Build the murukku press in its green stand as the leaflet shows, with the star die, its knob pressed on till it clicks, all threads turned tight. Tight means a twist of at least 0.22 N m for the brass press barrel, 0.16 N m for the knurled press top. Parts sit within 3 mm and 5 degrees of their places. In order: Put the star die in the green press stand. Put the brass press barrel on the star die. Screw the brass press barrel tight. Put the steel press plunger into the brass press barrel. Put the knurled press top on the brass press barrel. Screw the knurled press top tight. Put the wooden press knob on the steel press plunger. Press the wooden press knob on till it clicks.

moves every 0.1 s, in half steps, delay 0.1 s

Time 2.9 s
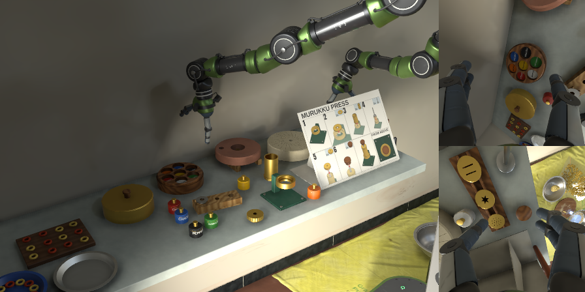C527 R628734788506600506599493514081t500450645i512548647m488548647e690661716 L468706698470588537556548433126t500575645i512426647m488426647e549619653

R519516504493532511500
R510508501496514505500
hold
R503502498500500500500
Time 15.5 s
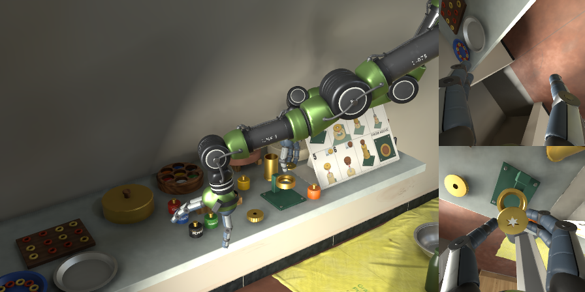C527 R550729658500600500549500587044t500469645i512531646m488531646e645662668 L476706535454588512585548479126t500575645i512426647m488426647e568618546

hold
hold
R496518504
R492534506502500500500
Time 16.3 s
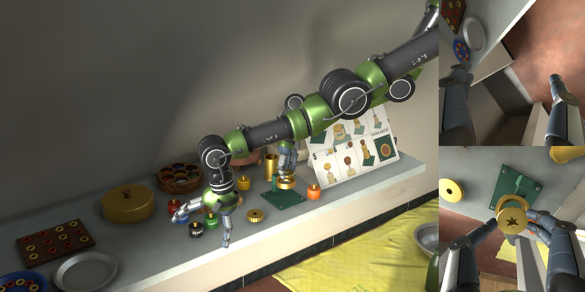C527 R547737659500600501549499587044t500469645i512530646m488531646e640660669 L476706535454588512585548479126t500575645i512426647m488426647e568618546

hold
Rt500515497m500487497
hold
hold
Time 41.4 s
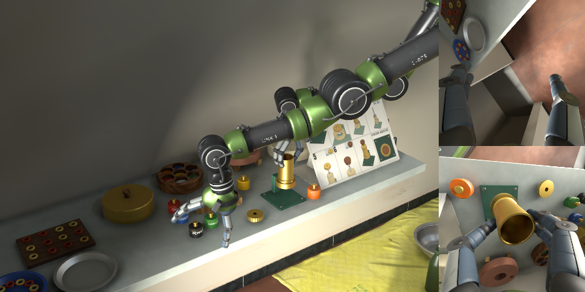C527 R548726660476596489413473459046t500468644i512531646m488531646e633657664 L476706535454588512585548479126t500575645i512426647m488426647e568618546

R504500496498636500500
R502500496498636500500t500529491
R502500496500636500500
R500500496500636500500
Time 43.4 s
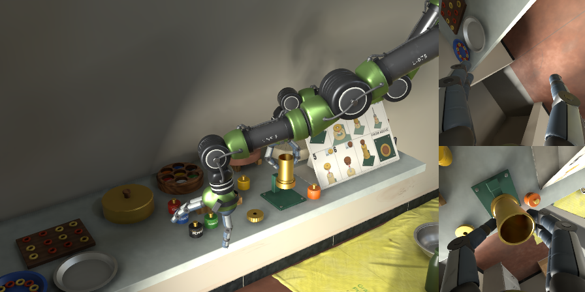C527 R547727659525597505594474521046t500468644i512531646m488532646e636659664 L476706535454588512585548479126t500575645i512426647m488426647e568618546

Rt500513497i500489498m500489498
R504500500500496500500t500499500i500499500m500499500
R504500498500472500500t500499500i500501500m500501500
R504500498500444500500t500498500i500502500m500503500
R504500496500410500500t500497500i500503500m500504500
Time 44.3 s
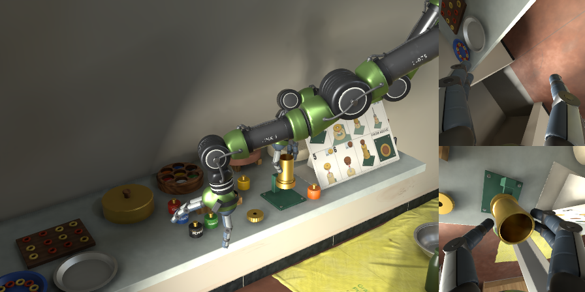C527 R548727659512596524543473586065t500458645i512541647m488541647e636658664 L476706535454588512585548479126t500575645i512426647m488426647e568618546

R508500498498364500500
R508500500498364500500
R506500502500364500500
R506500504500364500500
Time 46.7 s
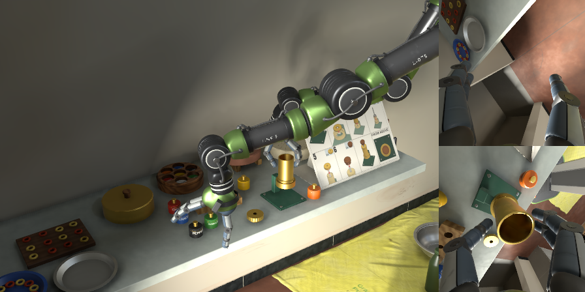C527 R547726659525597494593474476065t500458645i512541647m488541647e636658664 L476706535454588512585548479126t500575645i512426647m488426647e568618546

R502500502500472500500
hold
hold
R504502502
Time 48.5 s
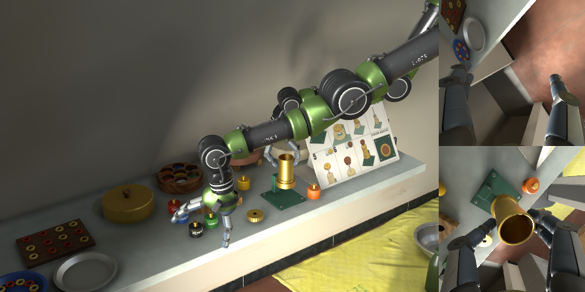C527 R547727660525597491591474467048t500467645i512532646m488532647e636658664 L476706535454588512585548479126t500575645i512426647m488426647e568618546

R508502506500630500500t500540482i500471490
R510500505500636500500t500537485i500471491m500471491
R510500503500636500500t500533487i500473492m500473492
R510500503500636500500t500532488i500475492m500474492
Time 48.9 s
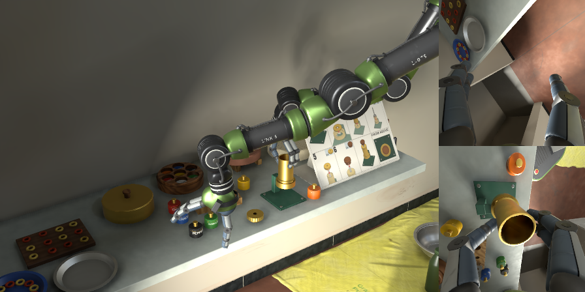C527 R547727660511597476541474413045t500469644i512532646m488532646e636658664 L476706535454588512585548479126t500575645i512426647m488426647e568618546

R510500501500636500500t500530489i500476493m500475493
R510500499500636498500t500529490i500477494m500476493
R510500499500636498500
R508500498498636498500m500477494
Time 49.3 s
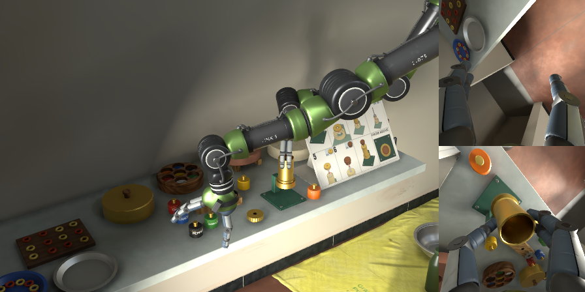C527 R548727660489597476463474411046t500469644i512532646m488532646e634657663 L476706535454588512585548479126t500575645i512426647m488426647e568618546

R508500496498636500500t500528491i500478494
R506500496500636500500
R504500496500636500500
R504500496498636500500
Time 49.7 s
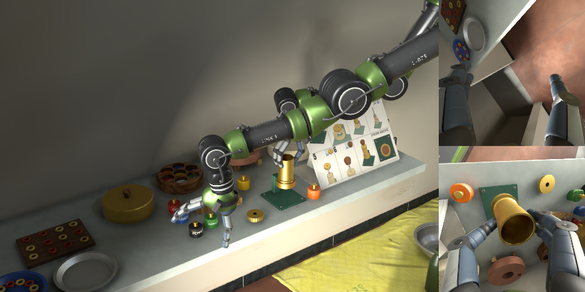C527 R548727659475597492409474468046t500469644i512532646m488532647e633657664 L476706535454588512585548479126t500575645i512426647m488426647e568618546

R502500496498636500500
R502500496498636500500
R500500496500638500500
R500500498500638502500
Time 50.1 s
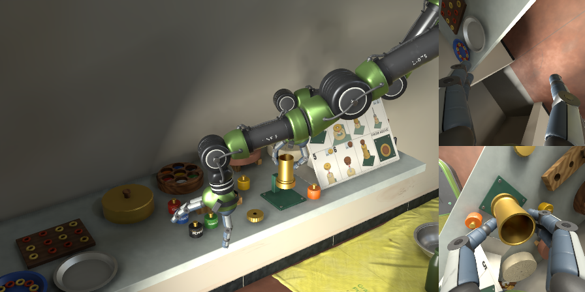C527 R548727659477597513415474546046t500469644i512532646m488532647e633657664 L476706535454588512585548479126t500575645i512426647m488426647e568618546

R498500498500638502500
R498500500500636502500
R498500502498636502500
R498500502500636502500
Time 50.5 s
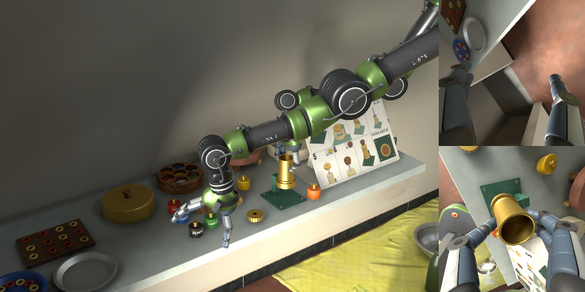C527 R548727658494596526477474594046t500469644i512532646m488532647e634657665 L476706535454588512585548479126t500575645i512426647m488426647e568618546

R498500504500636502500
R500500504500636500500
R500500506500636502500t500527492m500478494
R502500506500634502500
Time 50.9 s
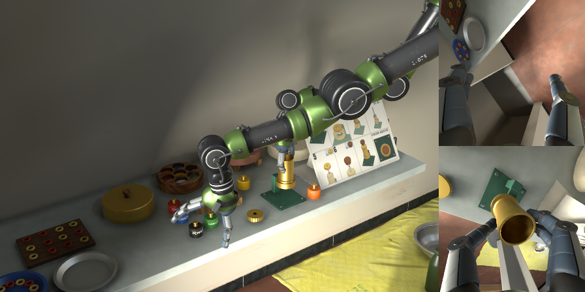C527 R547727659515597521555474580046t500469644i512532646m488532647e635658665 L476706535454588512585548479126t500575645i512426647m488426647e568618546

R502500506502616502500
R502500504502594500500
R504500504502558500500i500479494
R504500502500528500500
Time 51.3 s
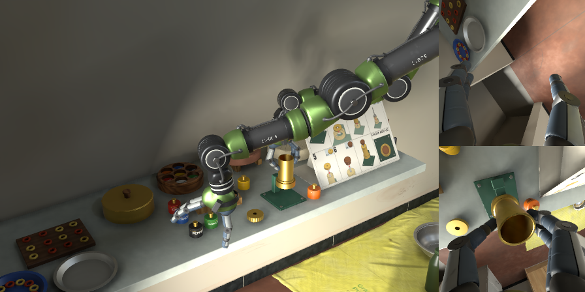C527 R547727659525597507593474527046t500468644i512532646m488532647e636659664 L476706535454588512585548479126t500575645i512426647m488426647e568618546

hold
hold
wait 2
Rt500521494i500484496m500483496
R504500500500494500500t500507499i500494499m500494499
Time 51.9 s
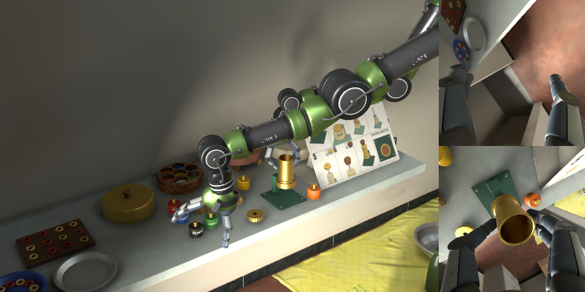C527 R547727659525597505594475521046t500468644i512532646m488532647e637659664 L476706535454588512585548479126t500575645i512426647m488426647e568618546

R504500500500472500500t500499500i500501500m500501500
R506500498500444500500t500498500i500502500m500502500
R506500498500410498500t500497500i500503500m500503500
R506500496500384498500t500497500i500504500m500504500
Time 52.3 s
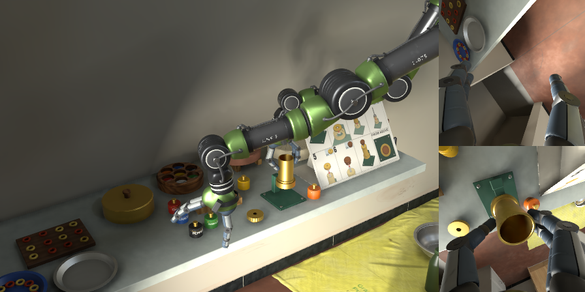C527 R547727659522597513584474547052t500465645i512534646m488534647e636659664 L476706535454588512585548479126t500575645i512426647m488426647e568618546

R506502496500370500500t500493500i500507500m500507500
R508502498500364500500t500493500
R508500500500364502500t500495501
R506500500498364500500
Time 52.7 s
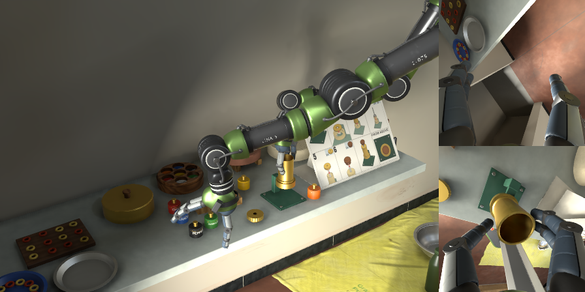C527 R548727659506596526524473593065t500458645i512540646m488540647e635658665 L476706535454588512585548479126t500575645i512426647m488426647e568618546

R506500500498364500500
R506500502498364500500t500501500
R508500504500364500500
R508500504500364498500
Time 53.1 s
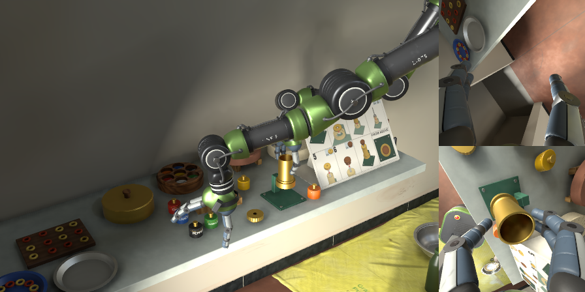C527 R548727659485596522447473580065t500458646i512541646m488540647e634657665 L476706535454588512585548479126t500575645i512426647m488426647e568618546

R508500504500364498500
R506500504500364498500
R504502506500364500500
R504502506500364500500
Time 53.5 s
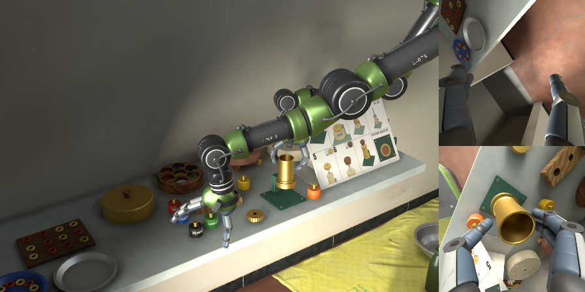C527 R548727659474596504405473514065t500458645i512541646m488540647e633657664 L476706535454588512585548479126t500575645i512426647m488426647e568618546

R502500506500364500500
R502500506500364498500
R500500506502364500500
R500500506502364500500
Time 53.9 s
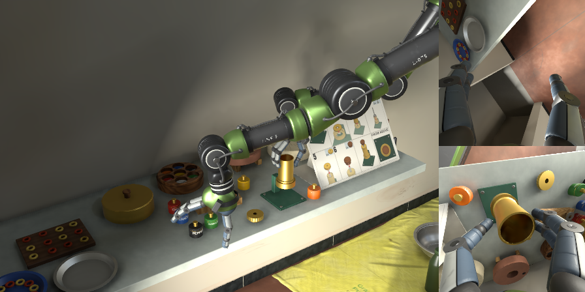C527 R548727660480596483425474439065t500458645i512541646m488540647e633657664 L476706535454588512585548479126t500575645i512426647m488426647e568618546

R500500504502364500500
R500500502500362500500
R500502502500362500500
R498502502500364500500
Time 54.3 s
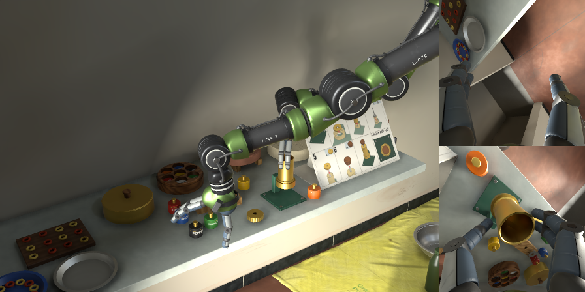C527 R548727660499596473496473404065t500458645i512541646m488540647e634657664 L476706535454588512585548479126t500575645i512426647m488426647e568618546

R498502500502364500500
R498500498502364502500
R500500498500364502500
R500500498500368502500
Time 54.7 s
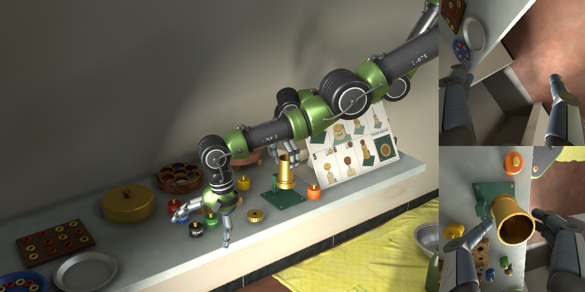C527 R547727660519596482569474433065t500458645i512541646m488540647e636658664 L476706535454588512585548479126t500575645i512426647m488426647e568618546

R500500500500384502500
R500500500500406502500
R502500500500442502500
R504500500500472500500
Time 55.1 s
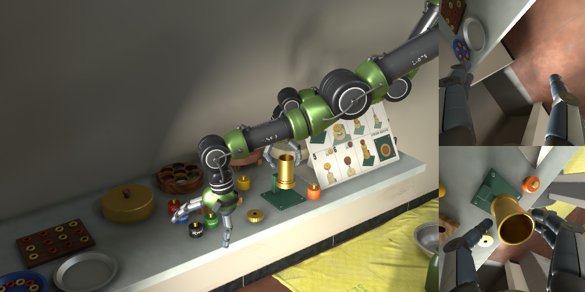C527 R547727659525597496595474484065t500458645i512541646m488540647e636659664 L476706535454588512585548479126t500575645i512426647m488426647e568618546

R504502502
hold
hold
Rt500504500i500496500m500496500
R504500502500502500500t500507500i500493500m500493500
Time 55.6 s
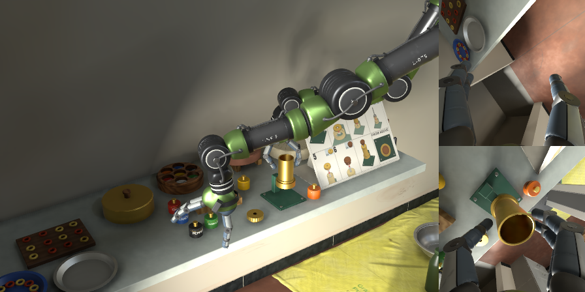C527 R547727659526597497596474488065t500458645i512541646m488540647e636659664 L476706535454588512585548479126t500575645i512426647m488426647e568618546

Rt500511498i500492499m500492499
R504500502500506500500t500503500i500497500m500497500
R504500502500528500500t500501500i500495500m500495500
R504500504500556500500t500504500i500497500m500497500
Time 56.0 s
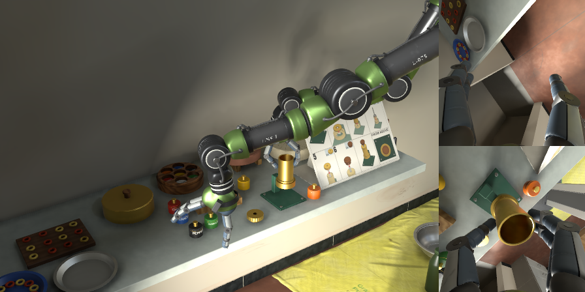C527 R547727660526597496595474485052t500465645i512534646m488534646e636659664 L476706535454588512585548479126t500575645i512426647m488426647e568618546

R506502504500590500500t500522495i500484497m500484497
R506502506500614500500t500536486i500474493m500473492
R508502506500630500500t500541481i500469490m500468489
R508500504500636500500t500537484i500472491m500470490
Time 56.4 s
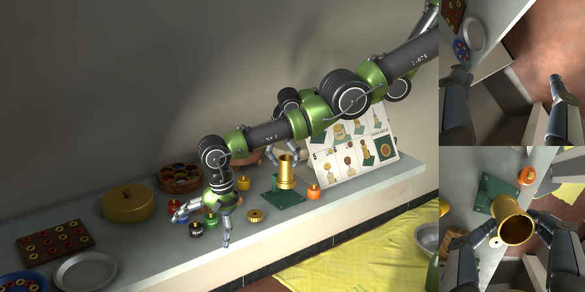C527 R547727660520597483573474437046t500468644i512531646m488532646e636658664 L476706535454588512585548479126t500575645i512426647m488426647e568618546

R510500503500636500500t500535485
R510500503500636500500t500533487i500473492m500472491
R510500501500636500500t500531489i500474493m500473492
R510500501500636498500t500530489i500475493m500474492
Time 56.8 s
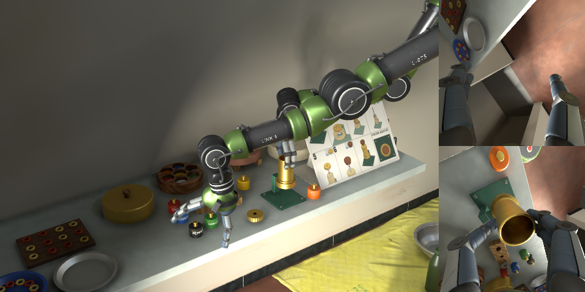C527 R548727660500597474503474404046t500469644i512531646m488532646e635658663 L476706535454588512585548479126t500575645i512426647m488426647e568618546

R508500498500636498500t500530490i500476494m500475493
R508500498498636498500t500529490
R508500496500636500500
R506500496500636500500t500528490i500477493m500476493
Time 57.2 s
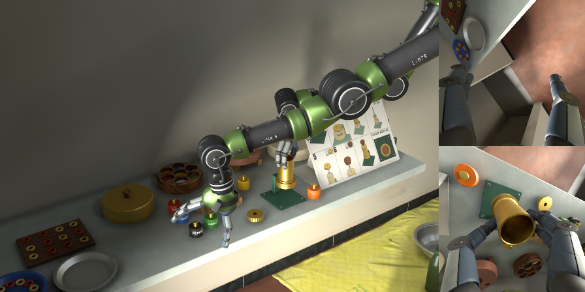C527 R548727660481597482430474434046t500469644i512532646m488532646e633657663 L476706535454588512585548479126t500575645i512426647m488426647e568618546

R504500496500636500500t500528491i500477494
R504500496498636500500
R502500496498636500500
R502500496498638500500
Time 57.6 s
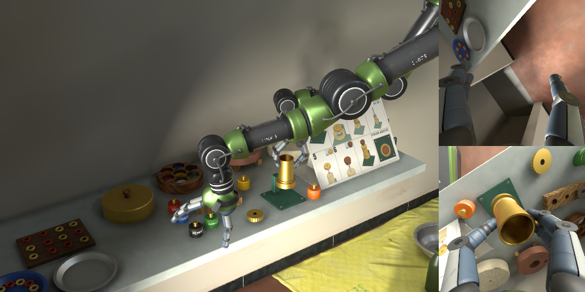C527 R548728659474597502404474507046t500469644i512532646m488532646e632657664 L476706535454588512585548479126t500575645i512426647m488426647e568618546

R500500498500638500500
R500500498500638502500
R500500500500636502500
R500500500500636502500
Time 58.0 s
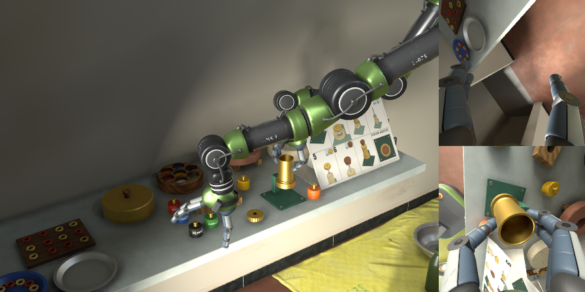C527 R548728659484596521441474577046t500469644i512532646m488532646e633657664 L476706535454588512585548479126t500575645i512426647m488426647e568618546

R498500502500636500500
R498500502500636502500
R500500504500638502500
R500500504500634502500
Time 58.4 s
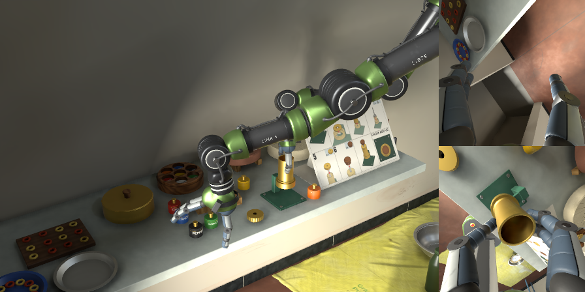C527 R547728659505597526517474595046t500469644i512531646m488532646e635658665 L476706535454588512585548479126t500575645i512426647m488426647e568618546

R500500504500622502500
R502500504502606502500
R504500504502588502500
R504500504502576500500t500527492i500478494m500476494
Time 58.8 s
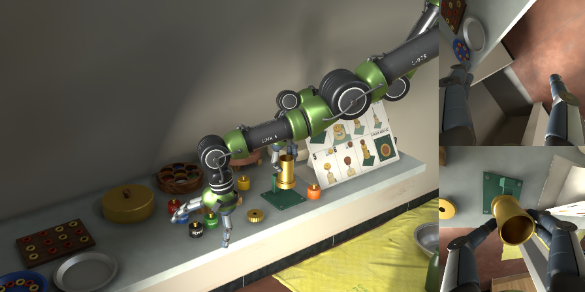C527 R547727659520597515575475561046t500469644i512532646m488533646e636658665 L476706535454588512585548478126t500575645i512426647m488426647e568618546

R506502500502568498500
R506502498502562498500t500526492i500481494m500475493
R508502496502544498500t500524493i500482495m500475493
R508502494502526498500t500523493i500483495m500475493
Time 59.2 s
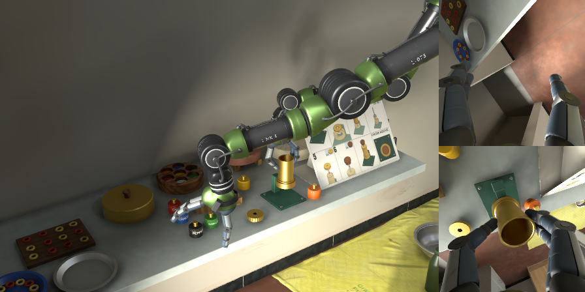C527 R546727660524597506593475528045t500469644i512530646m488534647e636659665 L476706536454588512585548478126t500575645i512426647m488426647e568618546

Ri500484495m500476493
Rt500522494
Rt500523493i500482495
Rt500518496i500486497m500481496
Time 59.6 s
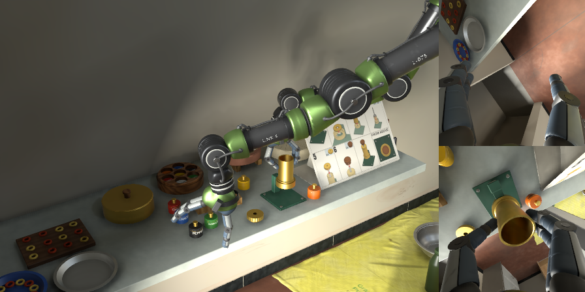C527 R546727660524597505594475522046t500469644i512531646m488534647e637659665 L476706535454588512585548479126t500575645i512426647m488426647e568618546

R506502494502502498500t500506499i500495499m500494499
R506502494502498498500t500499500i500501500m500501500
R506502494502482498500t500498500i500502500m500502500
R508502496502460498500t500497500i500502500m500503500
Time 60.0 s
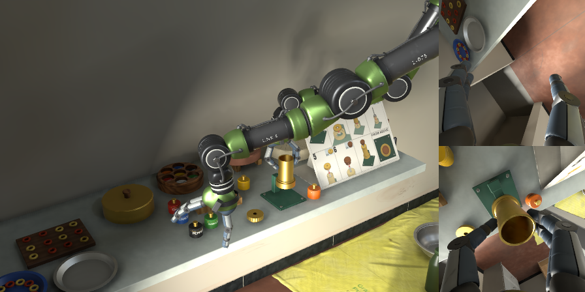C527 R547727659524597506594475524050t500467644i512534647m488535647e637659664 L476706535454588512585548479126t500575645i512426647m488426647e568618546

R508502498502434498500t500496500i500502500m500504500
R506502500502416498500t500492501i500507500m500506500
R506502500500406500500t500491501i500508500m500504500
R506500500500404500500t500494501i500505500
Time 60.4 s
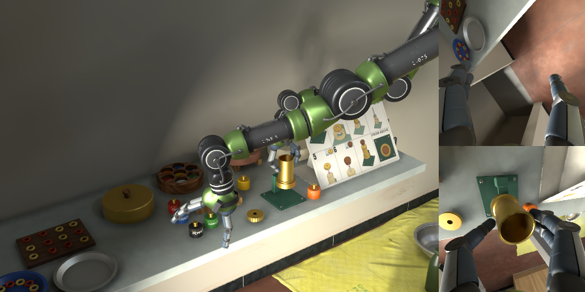C527 R547728659519597517573474563062t500460645i512540647m488540647e636658664 L476706535454588512585548479126t500575645i512426647m488426647e568618546

R506500498500416500500t500498500m500501499
R504500498500432500500
R504500500498458500500i500499500
hold
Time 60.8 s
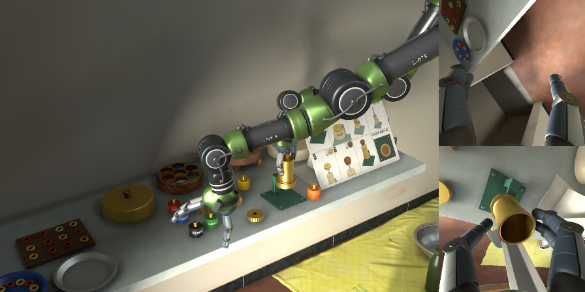C527 R547728658510597524539474588065t500458645i512541647m488541646e635658664 L476706535454588512585548479126t500575645i512426647m488426647e568618546

hold
hold
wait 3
R502500500
hold
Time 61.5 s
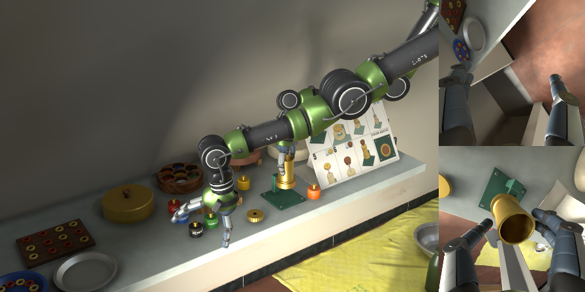C527 R547727658510597524537474589065t500458645i512541647m488541646e635658665 L476706535454588512585548479126t500575645i512426647m488426647e568618546

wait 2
Rt500504500i500496499m500496500
Rt500511500i500489499m500489500
Rt500511499i500492499m500492500
R502500502500504500500t500502500i500498500m500498500
R502500502500520500500t500504500i500497500m500497500
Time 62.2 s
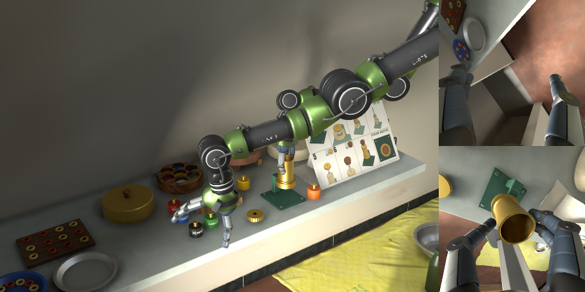C527 R547727658510597524537474589051t500466645i512534646m488534646e635658665 L476706535454588512585548479126t500575645i512426647m488426647e568618546

R500500502500538500500t500520495i500484497m500484497
R500500502500550500500t500536486i500472492m500472492
R502500504500554500500t500540481i500467489m500467489
R502500504500556500500t500536484i500470490m500469490
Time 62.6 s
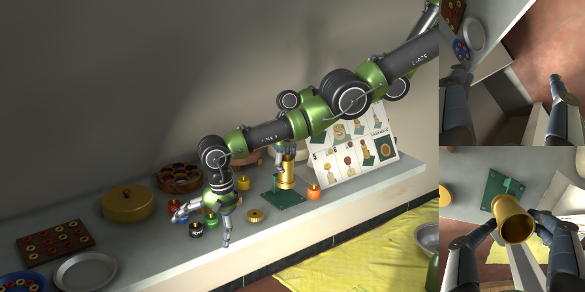C527 R547727659515597521556474579046t500470644i512532646m488533646e635658665 L476706535454588512585548479126t500575645i512426647m488426647e568618546

R504500502502556500500t500534486
R506500502502542500500t500532487i500471491m500469490
R506500500502526500500t500531489i500472492m500470491
Rt500529490i500475493
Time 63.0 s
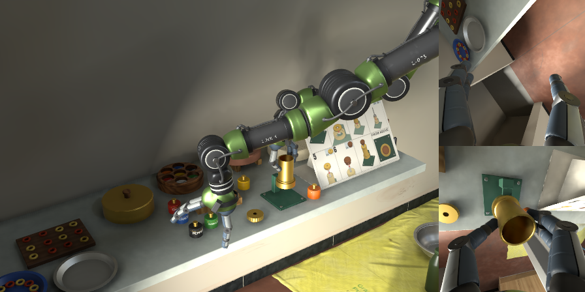C527 R546727659519597516575475562045t500471644i512531646m488534647e636658665 L476706535454588512585548478126t500575645i512426647m488426647e568618546

Rt500528490i500477493m500471491
Rt500526492i500479494m500473492
R510502497t500519495i500484496m500479495
Rt500507499i500494499m500493499
R510498497t500499500i500501500m500501500
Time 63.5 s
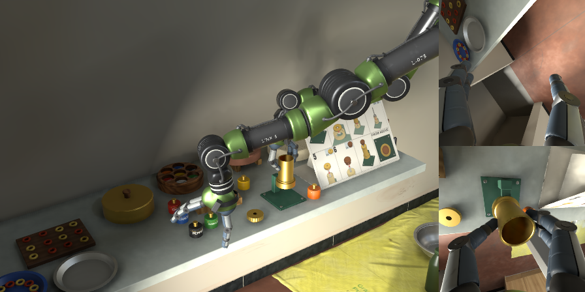C527 R546727660519597515576475560046t500470644i512531646m488534647e636658665 L476706535454588512585548478126t500575645i512426647m488426647e568618546

R510478497t500498500i500502500m500502500
R508452496t500498500i500503500m500503500
R506414498t500498500i500503500m500504500
R504388500t500491501i500509500m500507500
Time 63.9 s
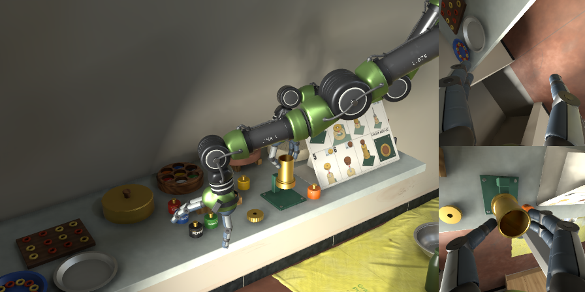C527 R547720658520597515577475559053t500466644i512535647m488537647e637659664 L476706535454588512585548479126t500575645i512426647m488426647e568618546

R504374502t500489501i500508500m500505500
R504374502t500492501i500506500
R504396502i500502500
R502422502
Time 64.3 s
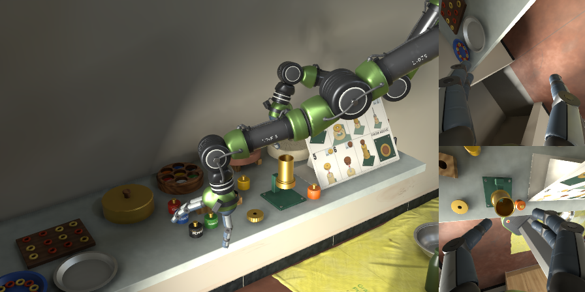C527 R547698659520597516577475559068t500457645i512542647m488542647e635658664 L476706535454588512585548479126t500575645i512426647m488426647e568618546

R502456502
hold
hold
hold
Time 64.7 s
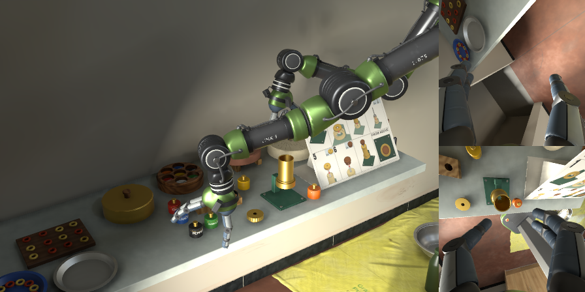C527 R547692659521597516577474559068t500456645i512542647m488542647e633657664 L476706535454588512585548479126t500575645i512426647m488426647e568618546

B501499499
B505494493
B513484482
B523472470
B531462460
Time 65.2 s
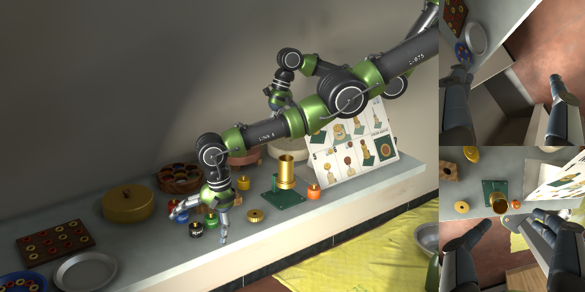C527 R547692667521597516579474556068t500456645i512542647m488542647e633657674 L472706546454588514584548476126t500575645i512426647m488426647e562618559

B535455453
B537452450
B535454452
B531460457
